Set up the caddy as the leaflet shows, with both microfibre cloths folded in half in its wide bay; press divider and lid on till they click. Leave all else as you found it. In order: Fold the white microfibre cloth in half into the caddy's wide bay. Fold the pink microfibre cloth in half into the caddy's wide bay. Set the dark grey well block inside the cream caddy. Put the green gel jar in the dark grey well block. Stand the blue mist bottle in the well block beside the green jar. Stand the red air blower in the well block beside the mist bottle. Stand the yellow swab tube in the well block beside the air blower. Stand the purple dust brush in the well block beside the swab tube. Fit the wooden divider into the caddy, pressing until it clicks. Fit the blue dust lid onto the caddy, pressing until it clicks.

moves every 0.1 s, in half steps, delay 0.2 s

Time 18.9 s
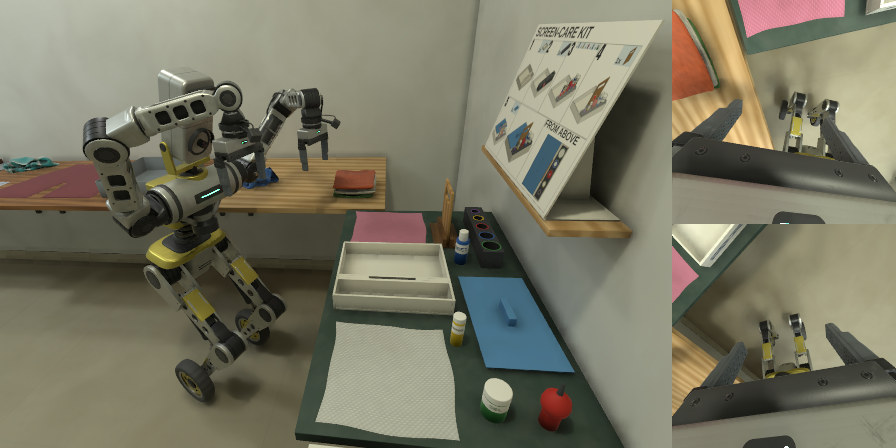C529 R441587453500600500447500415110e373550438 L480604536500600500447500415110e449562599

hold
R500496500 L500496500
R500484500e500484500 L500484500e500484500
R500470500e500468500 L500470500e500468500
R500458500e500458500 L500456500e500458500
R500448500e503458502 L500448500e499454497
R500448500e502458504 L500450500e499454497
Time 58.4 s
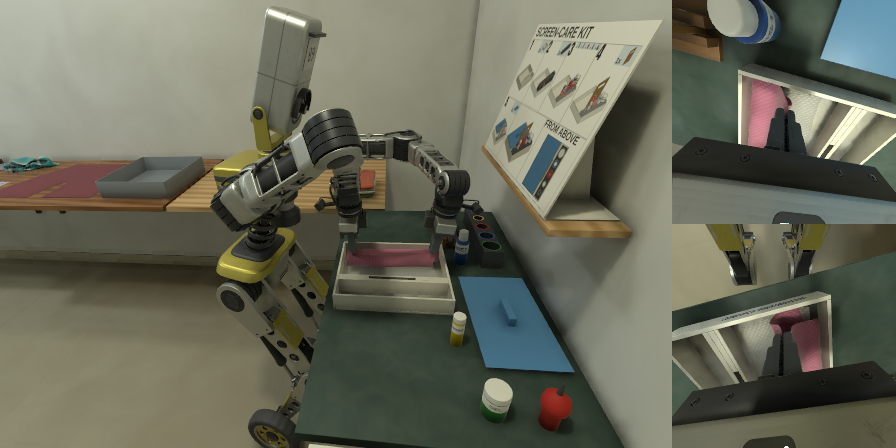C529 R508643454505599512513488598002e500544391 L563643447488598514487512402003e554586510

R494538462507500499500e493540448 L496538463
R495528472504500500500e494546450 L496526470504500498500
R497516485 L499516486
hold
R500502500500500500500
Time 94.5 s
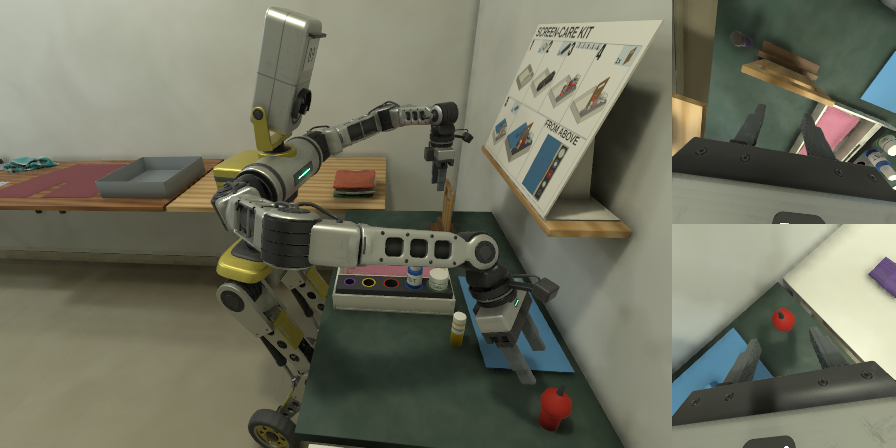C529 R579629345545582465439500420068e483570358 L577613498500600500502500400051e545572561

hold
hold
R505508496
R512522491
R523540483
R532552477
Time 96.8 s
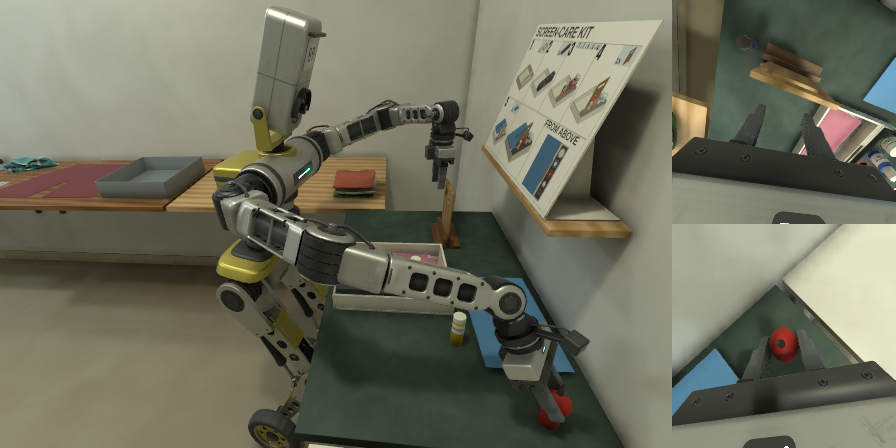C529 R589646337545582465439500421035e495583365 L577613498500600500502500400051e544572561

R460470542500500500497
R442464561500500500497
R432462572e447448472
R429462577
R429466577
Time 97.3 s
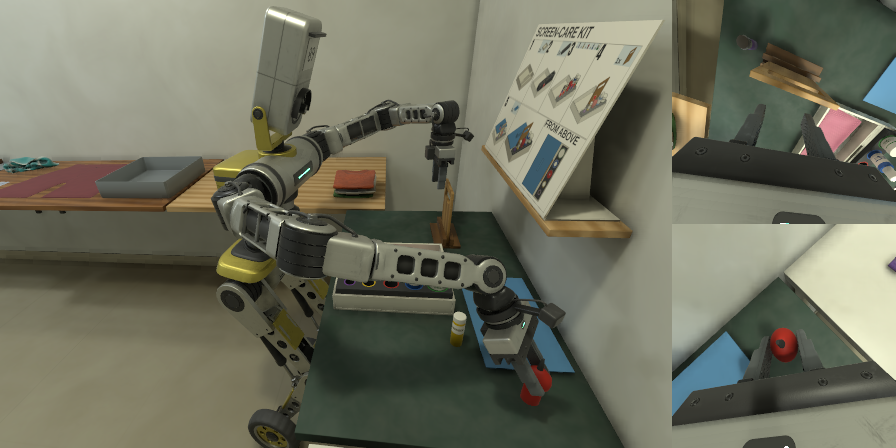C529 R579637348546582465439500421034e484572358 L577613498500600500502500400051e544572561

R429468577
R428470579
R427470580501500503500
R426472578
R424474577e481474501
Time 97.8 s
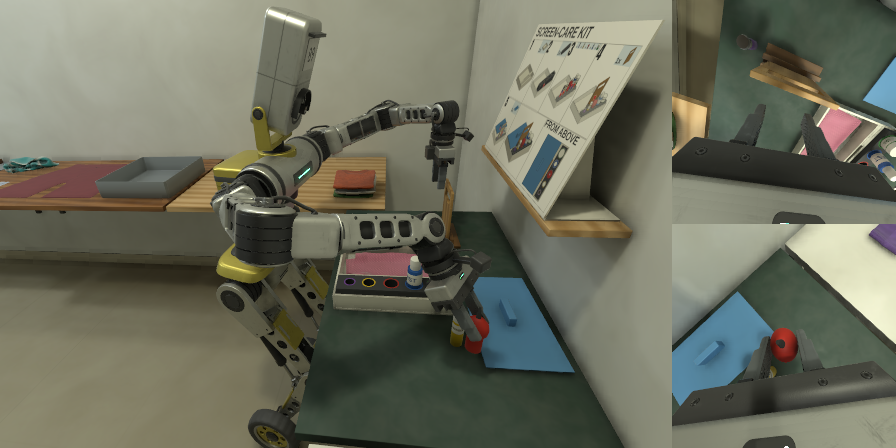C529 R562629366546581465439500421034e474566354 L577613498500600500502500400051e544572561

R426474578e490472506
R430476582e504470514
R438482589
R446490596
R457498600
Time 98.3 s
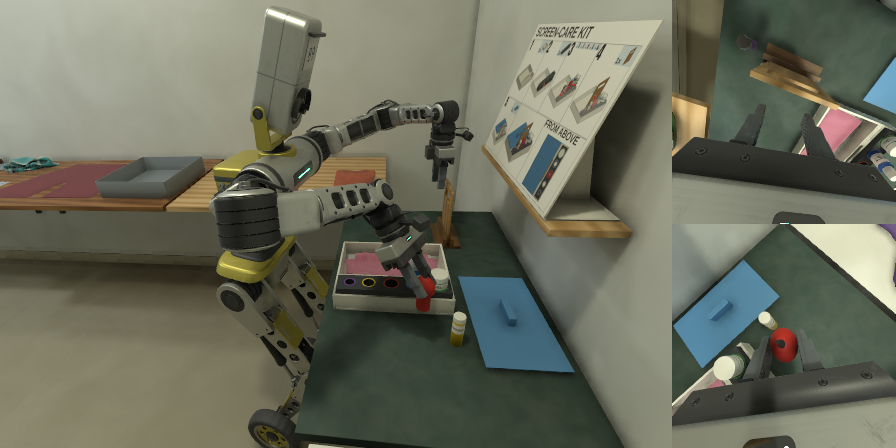C529 R540621390546582465439500421034e472557356 L577613498500600500502500400051e544572561

R468506597
R479514582
R488518558
R495524534
R498530512
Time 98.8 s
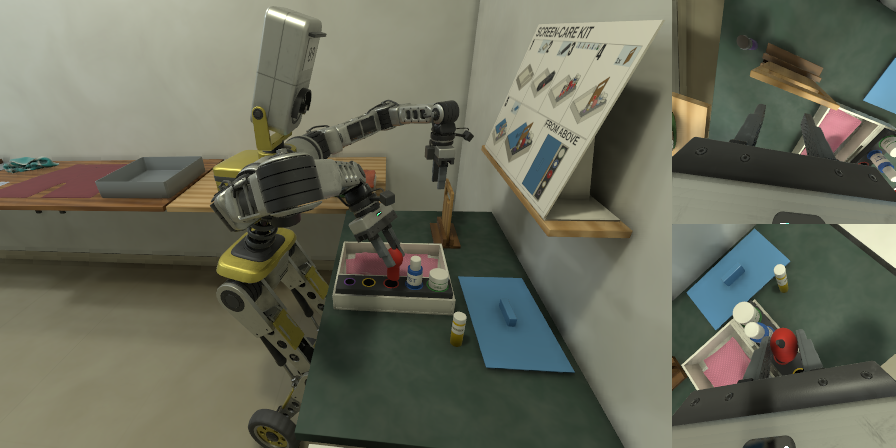C529 R531622414545582465439500421034e488552369 L577613498500600500502500400051e544572561

R499526502e511506509
R500514500500498500500e504500505
hold
hold
hold
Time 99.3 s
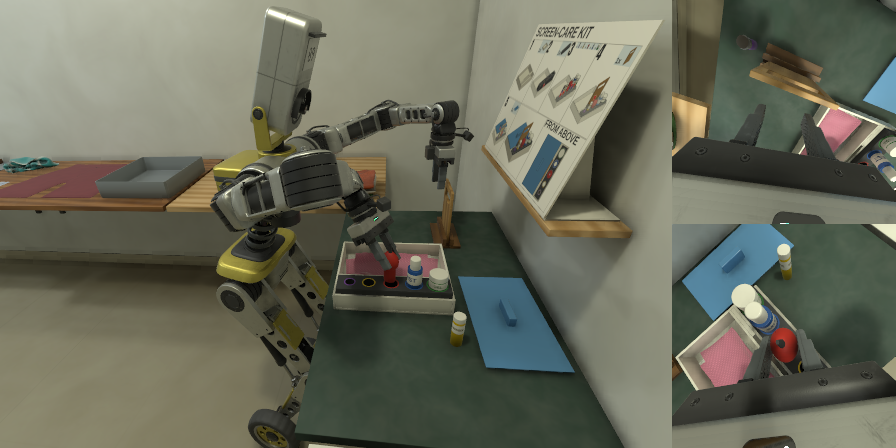C529 R531628417545582465439500421034e492554372 L577613498500600500502500400051e544572561

hold
R503506499
R504512500
R503516502
R502520501
R502526501
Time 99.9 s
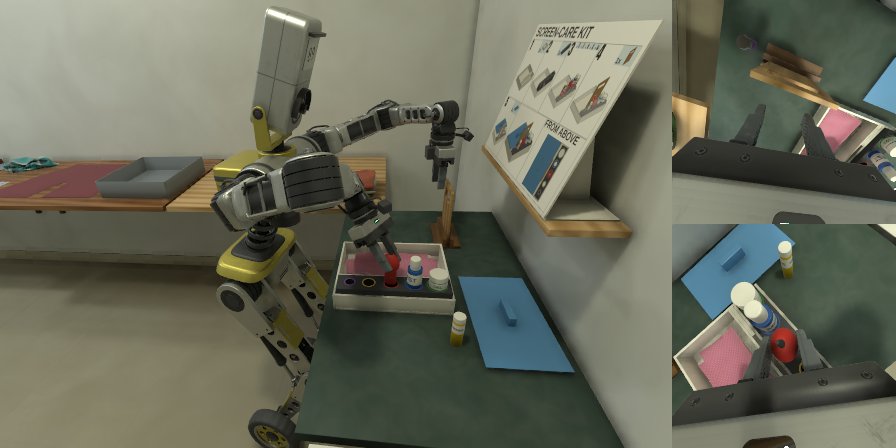C529 R531630417545582465439500421034e493555372 L577613498500600500502500400051e544572561

R500532500
R500528500
R500522500
R500512500
R500504500
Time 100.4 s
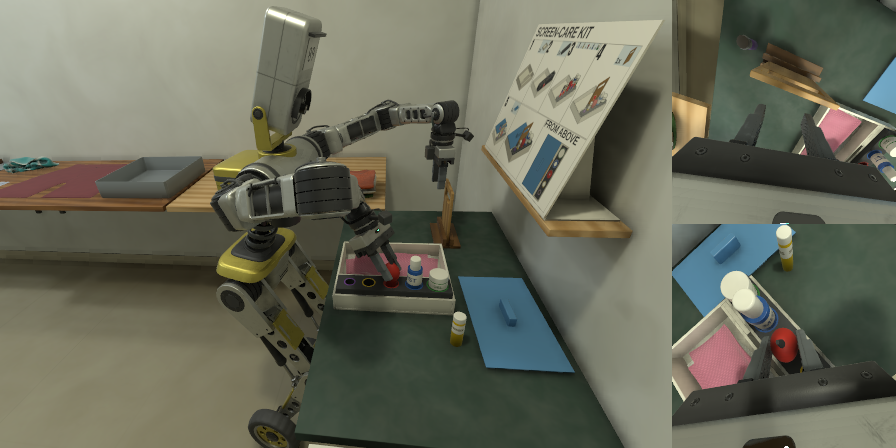C529 R531637417545582465439500421034e496559373 L577613498500600500502500400051e544572561

hold
hold
R500500500500500500526
hold
hold
hold
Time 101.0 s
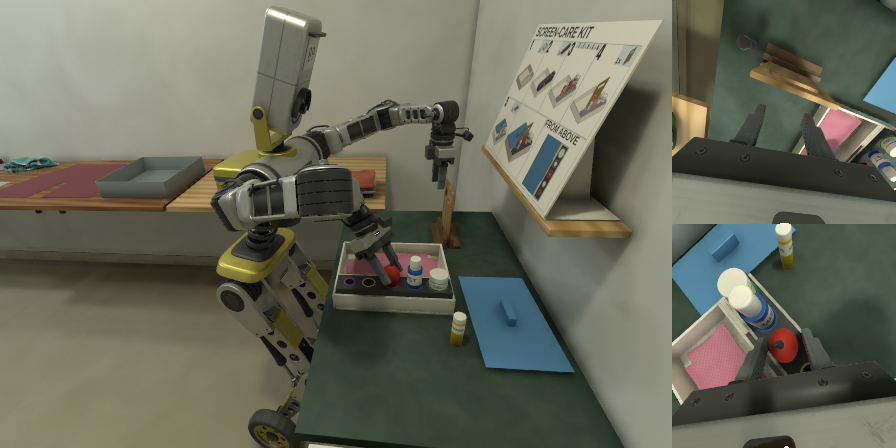C529 R531638417545582465439500421060e496560373 L577613498500600500502500400051e544572561

R500492500
R500476500
R498456499
R500440500
R500436500
R500438500
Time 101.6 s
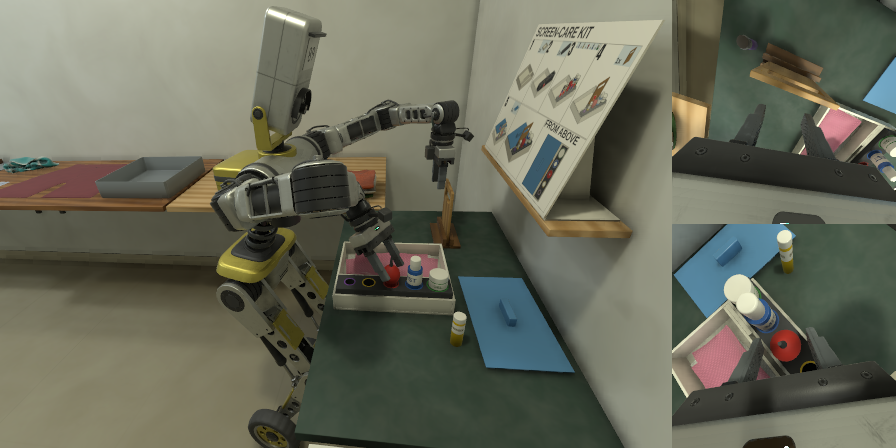C529 R531633417545582465439500420060e494557372 L577613498500600500502500400051e544572561

R505450496502500501500
R512468486504500505500
R528484470507500511500
R548490447513500517500e465516464
R561502433518500522500
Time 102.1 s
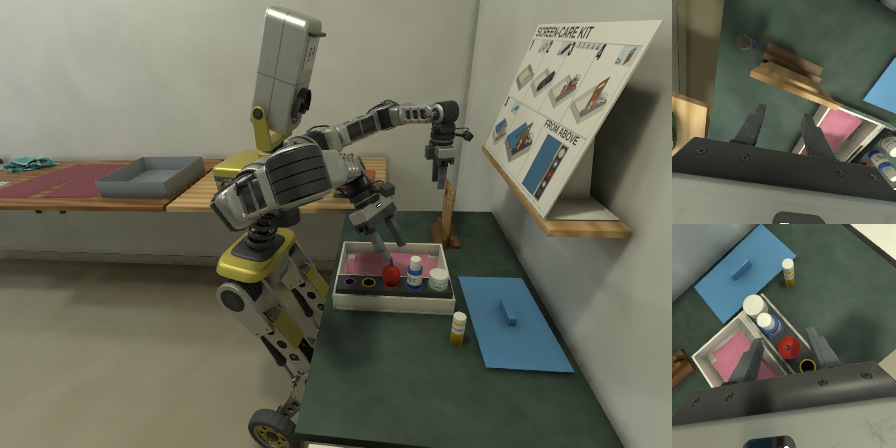C529 R532618416544583467439500420060e486551369 L577613498500600500502500400051e544572561

R564520428518500524500
R563540430518500524500
R560552431517500523500
R555556435516500521500
R552556440514500520500
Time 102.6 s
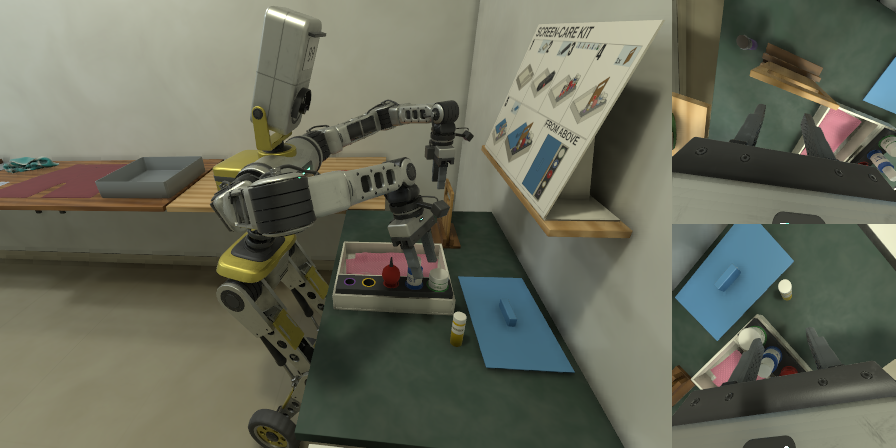C529 R549623397524595482439500421060e483562360 L577613498500600500502500400051e544572561

R543550453513500517500
R527540472511500513500
R514524487505500507500
R505510496
R500504500500500500500
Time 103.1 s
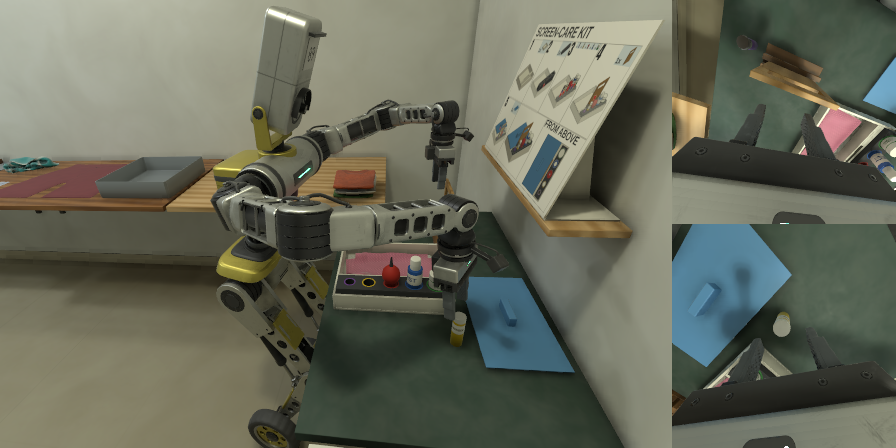C529 R560635385508599494439500421060e489570362 L577613498500600500502500400051e544572561

R500502500
hold
hold
hold
R502508501500500500490
R504518500
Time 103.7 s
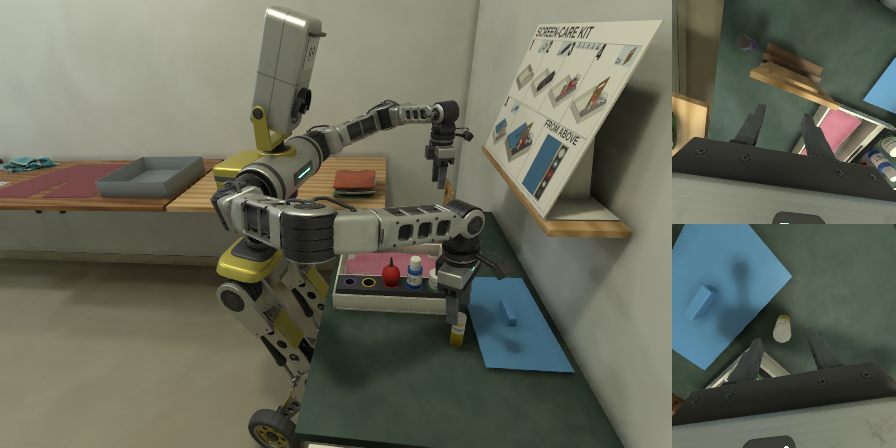C529 R561637384507600495439500421060e490571362 L577613498500600500502500400051e544572561

R505532498502498501500
R505538498
R504534498500500500500
R503526499
R502516501
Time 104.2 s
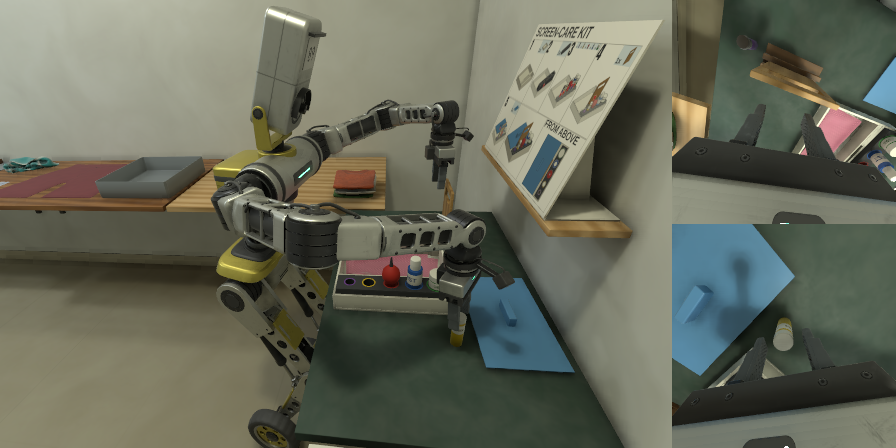C529 R562643384507600496439501420050e491574363 L577613498500600500502500400051e544572561

hold
hold
R500500500
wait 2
R498500499500500500460
R500500500500500500460
R500500500500500500460
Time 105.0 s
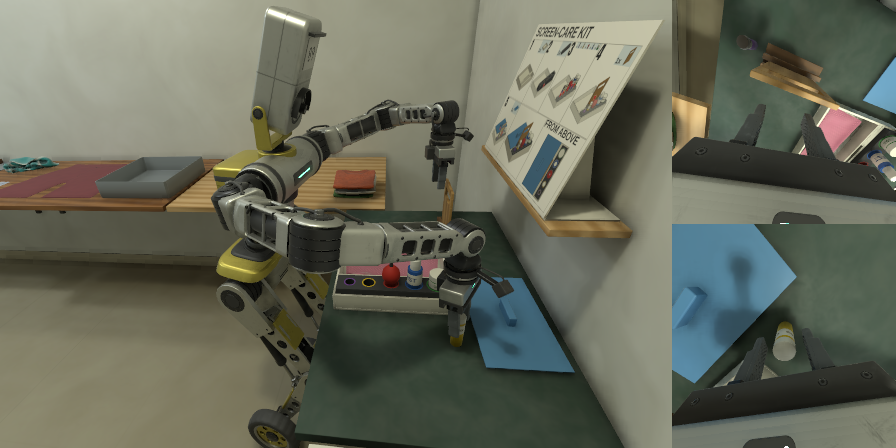C529 R562647384507600495439500421050e492576363 L577613498500600500502500400051e544572561

hold
R500494500
R500482500
R491474504500498500500e492478498
R474472513500496500500e483478490
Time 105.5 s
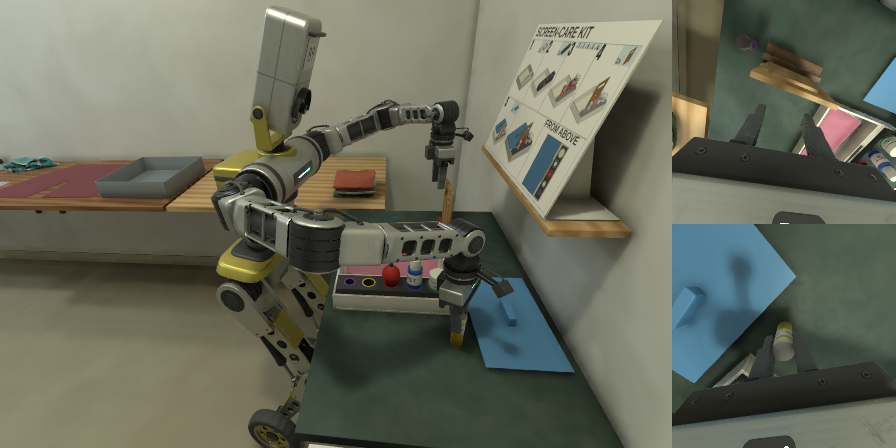C529 R562646384507600495439500421025e492576363 L577613498500600500502500400051e544572561

R454466524500494500500e469474482
R432460535500492500500
R417458545499490502500 L500498500
R414460550501488503500
R411464551501488503500
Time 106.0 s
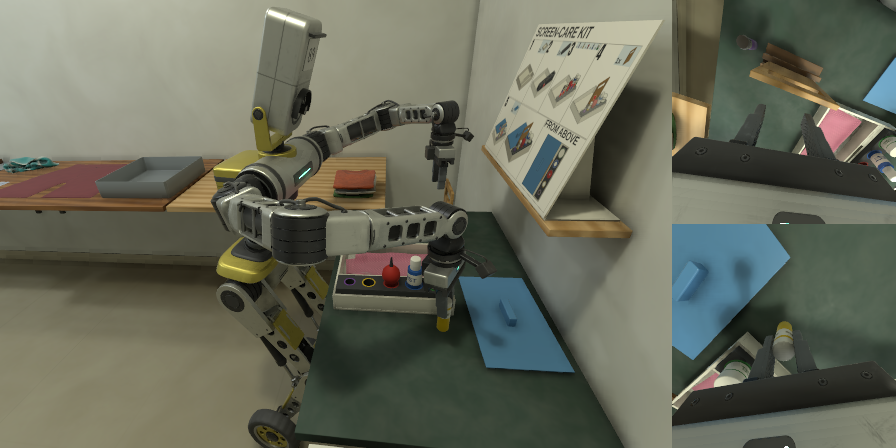C529 R552638389508600495443500418025e485569359 L577613498500600500502500400051e544572561

R408466549502488501500
R411468548500486500500e461480487
R416470551499488502500e472478493
R429474556501490503500e489478503
R450482564501490503500
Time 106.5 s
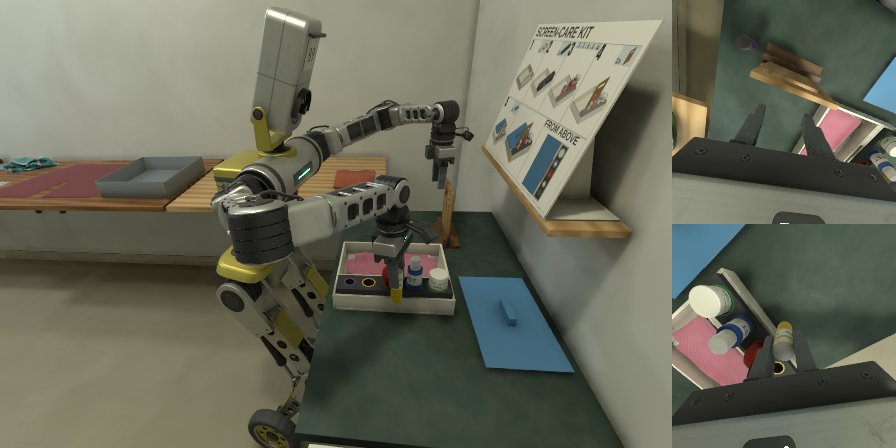C529 R528628402509600496453500412025e473564354 L577613498500600500502500400051e544572561

R469490563501490503500
R484498553502492501500
R495508534
R499522513500498500500
R501524503
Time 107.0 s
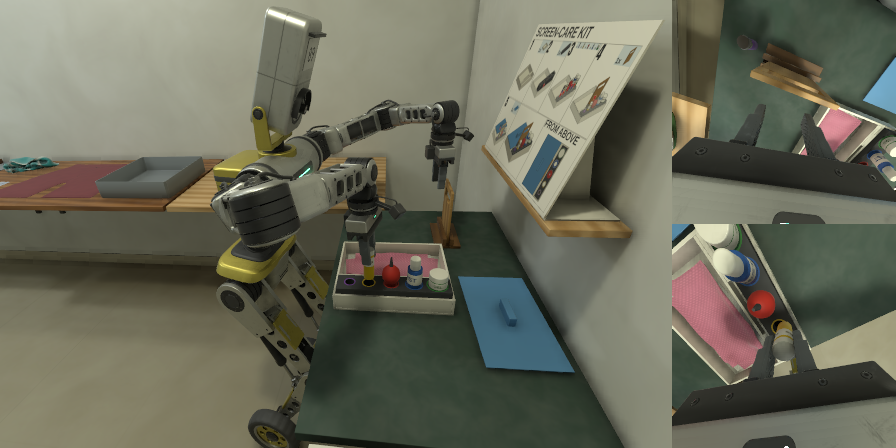C529 R516624418508600496461500408025e476559358 L577613498500600500502500400051e544572561

R500514500
hold
hold
hold
hold
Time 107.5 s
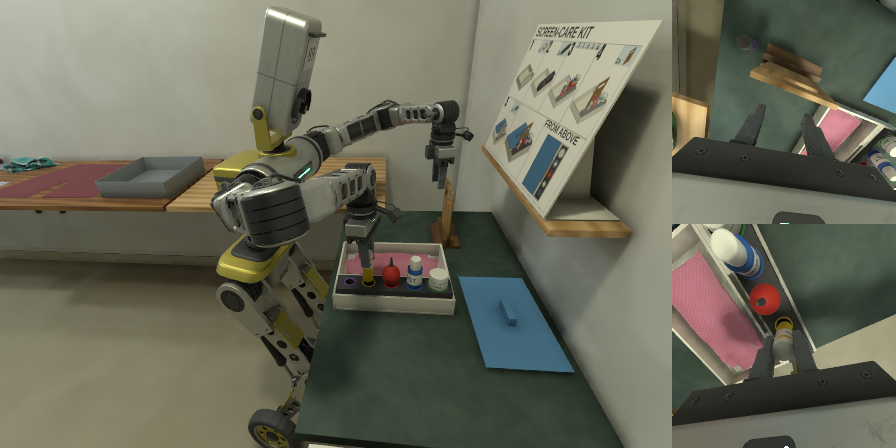C529 R516628420508600497462500408025e479560358 L577613498500600500502500400051e544572561

R502506501
R503512502
R502518501
R500520500
R500526500
R500532500e508508502
R500528500
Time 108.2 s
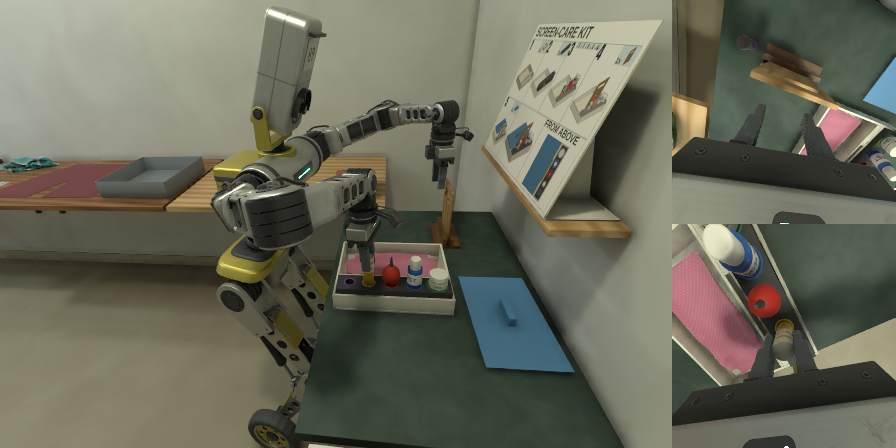C529 R516631420508600496462500408025e480562359 L577613498500600500502500400051e544572561

R500520500
R500512500
hold
hold
hold
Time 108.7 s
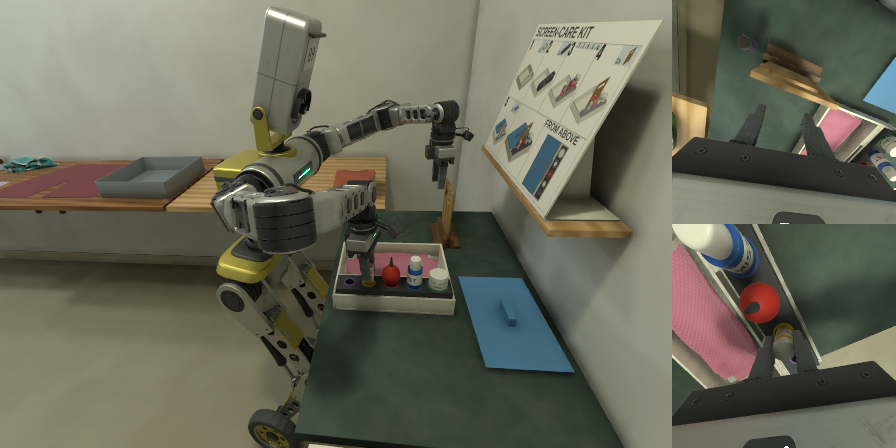C529 R516638420508600497462500408025e482564359 L577613498500600500502500400051e544572561

R500500500500500500540
R500500500500500500540
R500500500500500500540
R500500500500500500525
hold
hold
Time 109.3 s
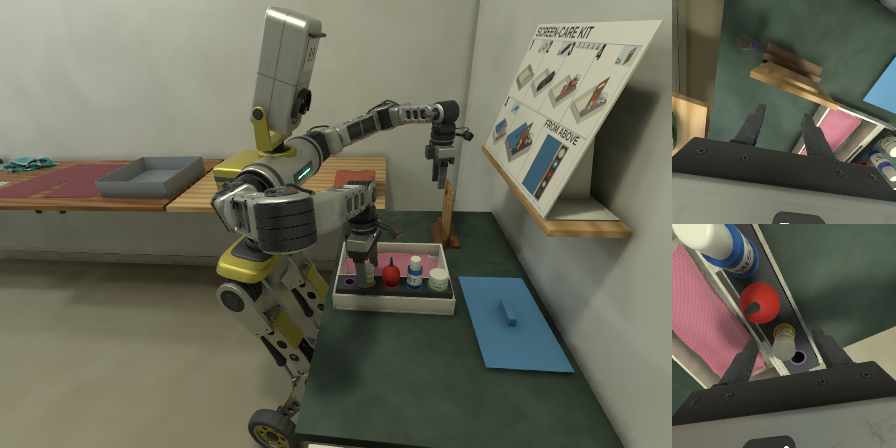C529 R516638420508600496462500408089e482564359 L577613498500600500502500400051e544572561

R500492500 L503504506499500502500
R500478500 L505510519498502503500
R500462500 L504518541500504504500
R500448500 L501526567501504507500
R500446496500502500500 L500530585501506510500
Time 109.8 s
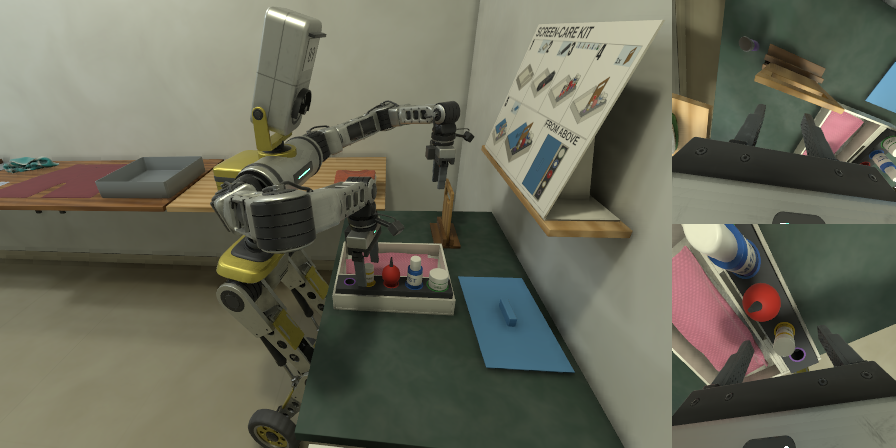C529 R516634420508600497462500408090e481563359 L578614501498600500501500400051e544573562

R501454487499506497500 L502532591500508512500
R506460465498510495500 L510528579499508513500
R512462438497512494500e447494477 L523524561501508514500
R517472418495514493500 L537522537502506513500
R523488407496518491500 L550526517503506511500
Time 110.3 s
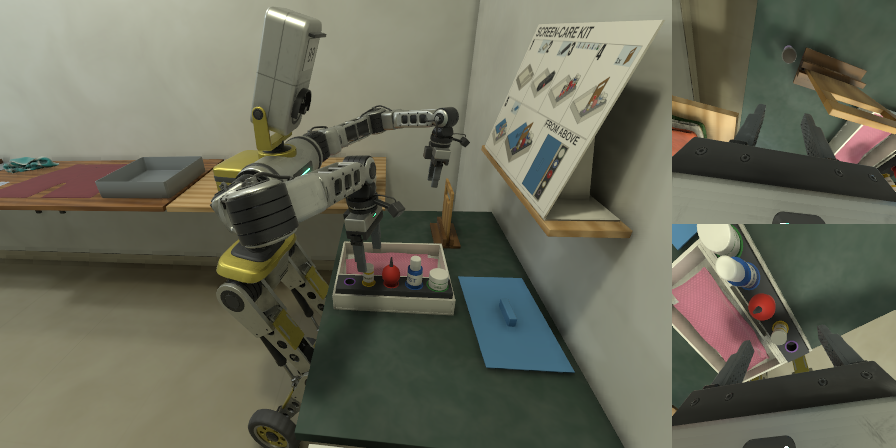C529 R518620412511599495456500410090e471559355 L580623524486599500494499400051e537579573

R527506400494520490500 L557534500503508511500
R529516399493518492500 L562542484501508510500
R531520400493516492500 L554540478502506508500
R531520400495514493500e467522488 L539532481502504505500
R528518401494510494500 L521520487501502503500
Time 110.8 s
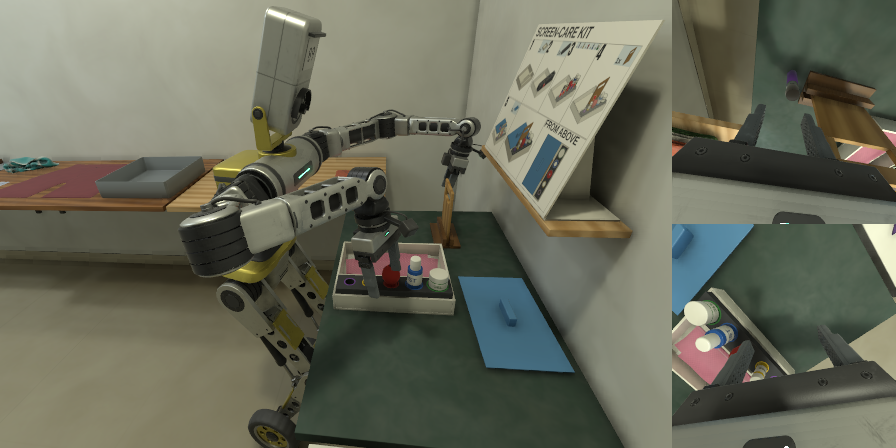C529 R524621388517598489443501418090e460565349 L594631524477597502488500401051e544581563

R527514407496506495500 L510510494
R523510423497504498500
R515502444
R508498470498502499500
R504498489
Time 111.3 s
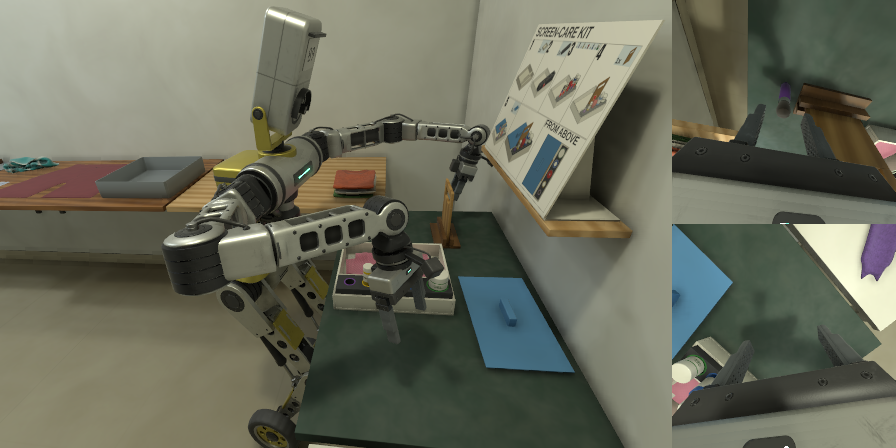C529 R531625363520597484437500422090e453571347 L598635522474597504487500401051e549582555

hold
hold
hold
L496514500e502498501
L493530501
L488546500
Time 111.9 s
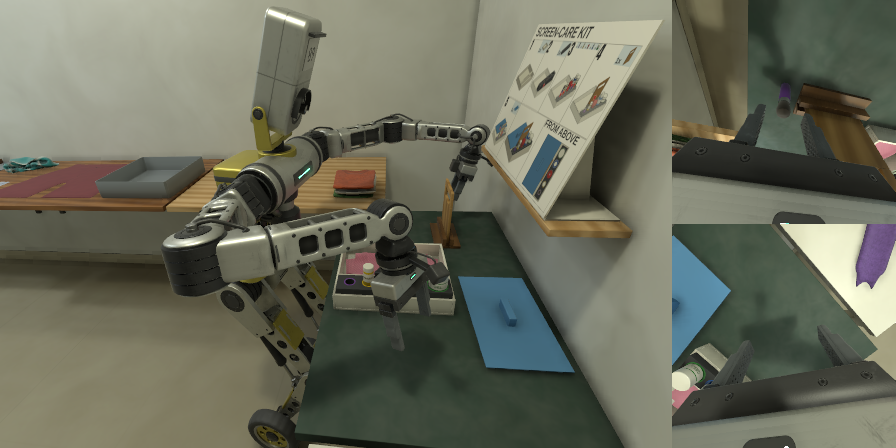C529 R532625362520597484436500423090e453571347 L598635522475597503487500401051e549582555

L486556501
L486550501
L490536501
L495520502
hold
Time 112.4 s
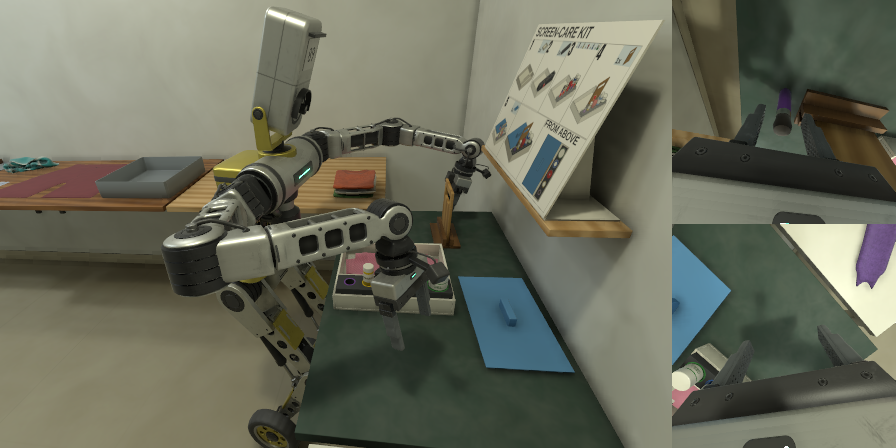C529 R532624362520597484437500423090e453571347 L594647522475597504487500401051e547587558

hold
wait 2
L500500500500500500460
L500500500500500500460
L500500500500500500461
hold
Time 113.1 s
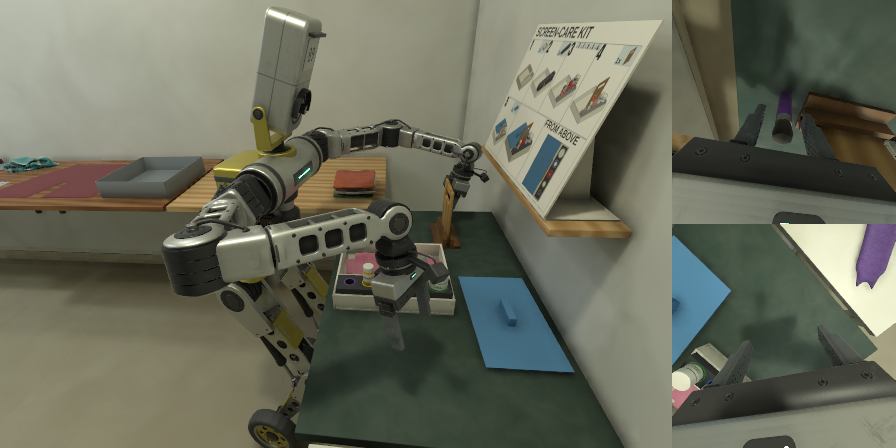C529 R532624362520597484437500423090e453571347 L594649522475597503487500401025e547587558

L500492500
L500476500
L498450499500496500500
L495422502500492500500
L486412504500490500500
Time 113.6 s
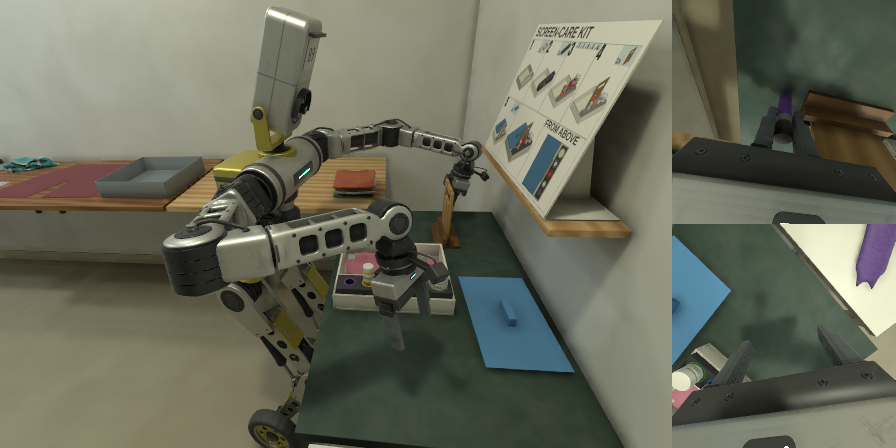C529 R532624362520597484437500423090e453571347 L594645522475597503487500401022e547585559

L474420506499490502500
L461440503501490503500
L447464500502492501500
L431482488500494500500
L415492472499494502500e472496537
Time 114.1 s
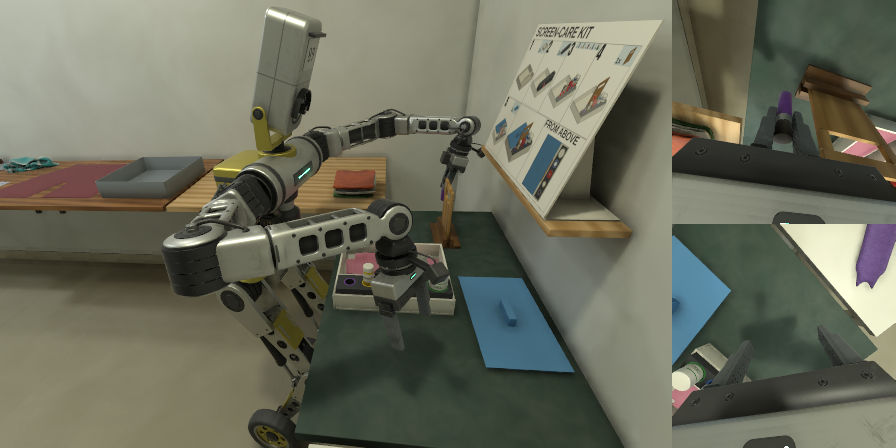C529 R532624362520597484436500423090e453571347 L587626523474597501496500400022e542579566

L407496457e477494528
L411494442499498502500
L417492432499498502500
R500500500 L421490425499498502500
L424490423
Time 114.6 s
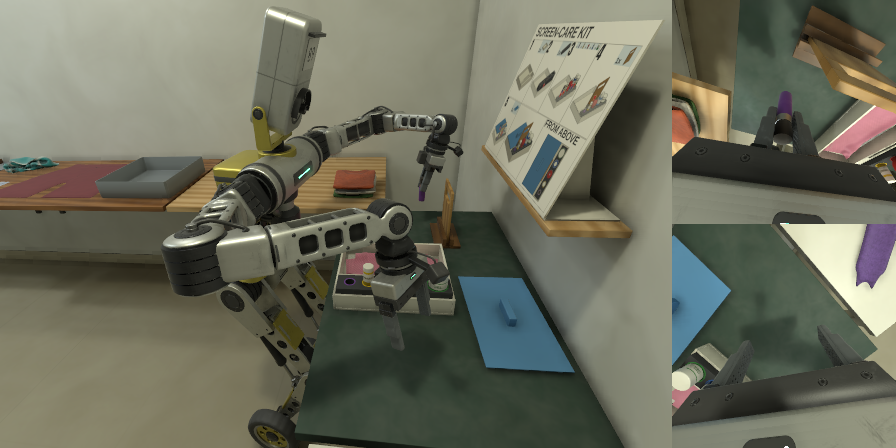C529 R532624362520597484436500423090e453571347 L564623513475597500500500400022e538578571

L428488420
L431490415499498502500e530480451
L433492411
L436494411499498502500
L439496408498496499500
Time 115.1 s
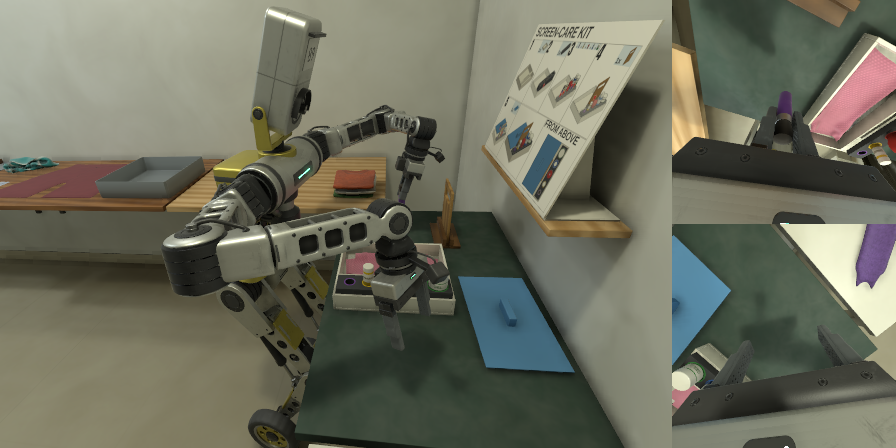C529 R532624362520597484436500423090e453571347 L546621494474597500501500400022e544576563

L444502408e530482416
L448504406499496502500e526486406
L450508402499494502500e520488403
L451510403497494501500e512490399
L453510404498494499500
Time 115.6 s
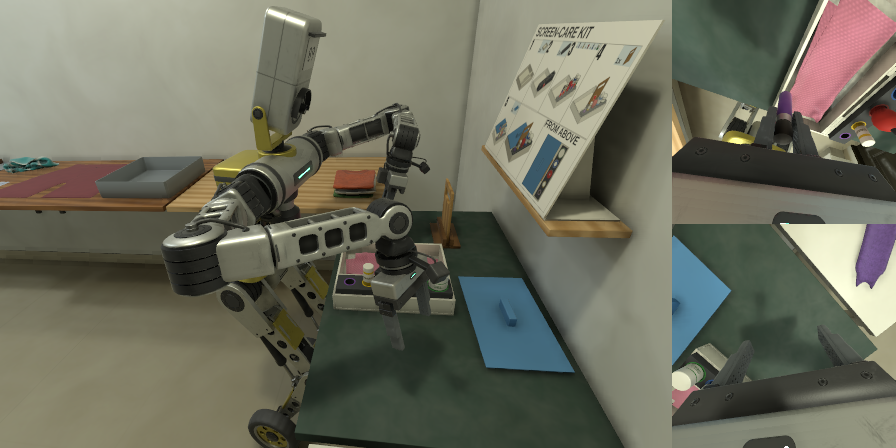C529 R532624362520597484436500423090e453571347 L529621466474597500505501400022e553570535

L451510403498494499500
L450510402499494502500
L450510402
L451508408498496499500
L453508413498496499500e470494412
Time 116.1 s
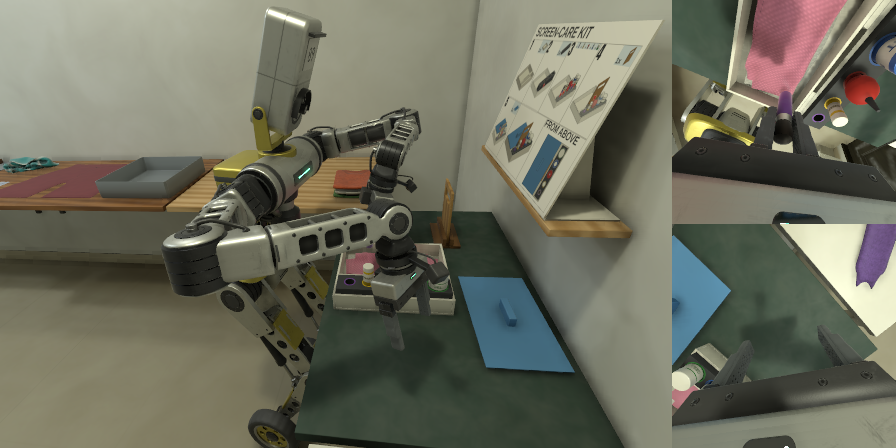C529 R532624362520597484436500423090e453571347 L516623443474597498510501400022e553570513

L461508427498496499500
L472508447498496499500
L486514469
L494524487
L499524497
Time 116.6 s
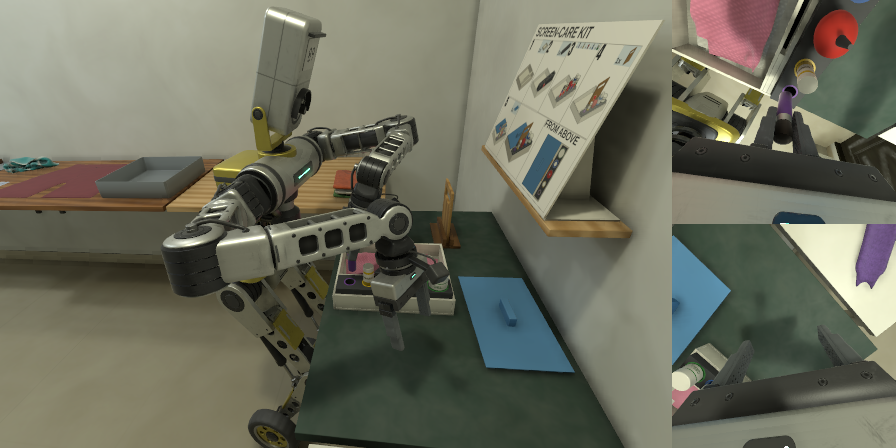C529 R532624362520597484436500423090e453571347 L505625423474597497513501401022e546569491

L500514500
hold
hold
hold
hold
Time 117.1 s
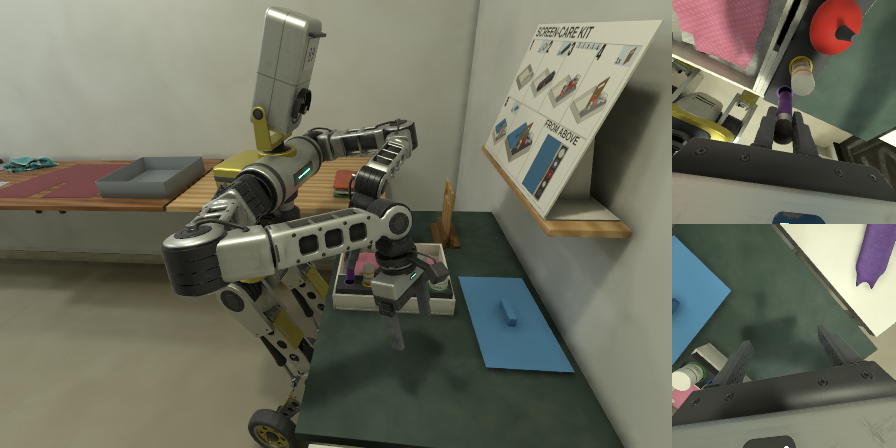C529 R532624362520597484437500423090e453571347 L504630421474597497513500401022e545572489

L499506502
L496512502
L496518502
L500522500
L500528500
L500532500
L500530500
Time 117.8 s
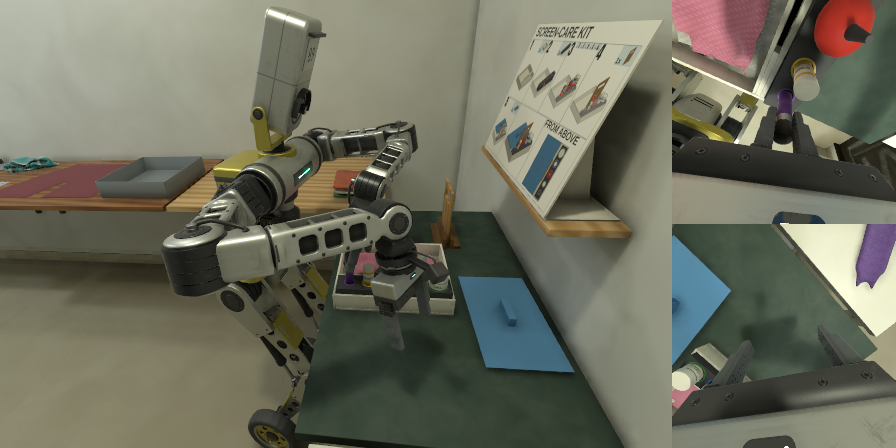C529 R532624362520597484436500423090e453571347 L503633421474597497513500401022e546573489

L500524500
L500514500
hold
hold
L500500500500500500518
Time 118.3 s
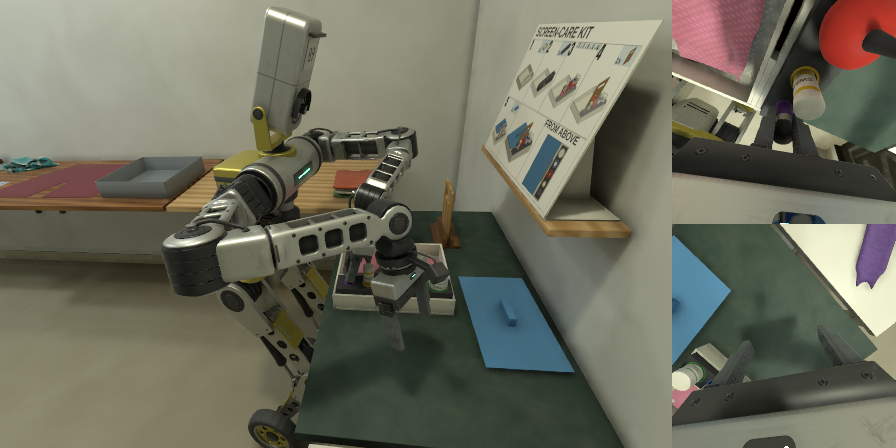C529 R532624362520597484436500423090e453571347 L503640421474597497513500401022e546577489

hold
hold
hold
L500498500
L500484500
L500466500
